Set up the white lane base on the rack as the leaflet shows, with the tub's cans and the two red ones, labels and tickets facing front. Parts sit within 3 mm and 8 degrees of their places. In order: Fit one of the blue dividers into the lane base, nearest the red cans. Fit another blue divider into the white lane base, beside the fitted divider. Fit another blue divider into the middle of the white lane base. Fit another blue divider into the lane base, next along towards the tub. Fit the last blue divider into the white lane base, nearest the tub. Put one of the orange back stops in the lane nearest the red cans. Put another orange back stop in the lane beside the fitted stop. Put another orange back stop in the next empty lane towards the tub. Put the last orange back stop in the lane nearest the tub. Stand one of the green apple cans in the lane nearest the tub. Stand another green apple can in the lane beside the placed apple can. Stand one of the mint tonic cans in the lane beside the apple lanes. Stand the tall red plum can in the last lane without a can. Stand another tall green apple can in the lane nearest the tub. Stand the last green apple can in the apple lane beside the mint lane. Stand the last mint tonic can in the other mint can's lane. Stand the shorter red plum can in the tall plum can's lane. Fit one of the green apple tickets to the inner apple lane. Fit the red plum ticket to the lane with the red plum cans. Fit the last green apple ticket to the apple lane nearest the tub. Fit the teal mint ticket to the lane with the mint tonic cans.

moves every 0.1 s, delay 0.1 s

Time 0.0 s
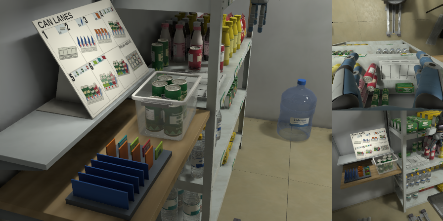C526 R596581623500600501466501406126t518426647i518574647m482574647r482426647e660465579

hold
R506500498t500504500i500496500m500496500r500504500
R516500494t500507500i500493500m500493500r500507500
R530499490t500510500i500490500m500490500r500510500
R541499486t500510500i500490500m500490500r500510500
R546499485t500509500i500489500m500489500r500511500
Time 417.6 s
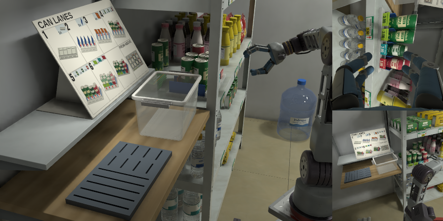C526 R591621615410542508458409504069t518457647i518543647m482543647r482457647e637578518

hold
hold
hold
hold
hold
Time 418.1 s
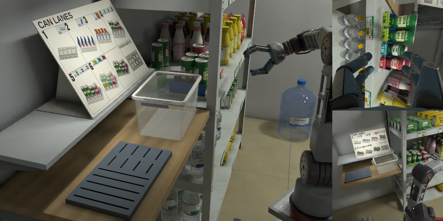C526 R591621615410542508458409504069t518457647i518543647m482543647r482457647e637578518

done
